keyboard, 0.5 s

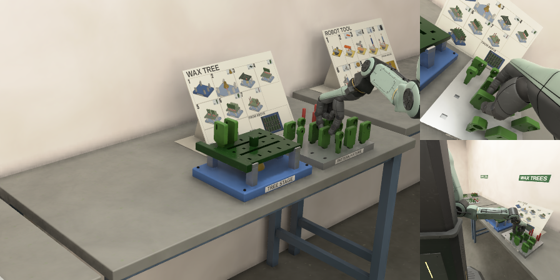R 400 793 2055, -10 99 -2, -65 -6 76, 10, tips 20 36 148, 21 77 150, 8 53 89, -14 48 80. Base. Camera 863, 1 38 93, 100 -2 0

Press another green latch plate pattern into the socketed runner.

> x9 thumb -1 6 0 index 0 -7 0
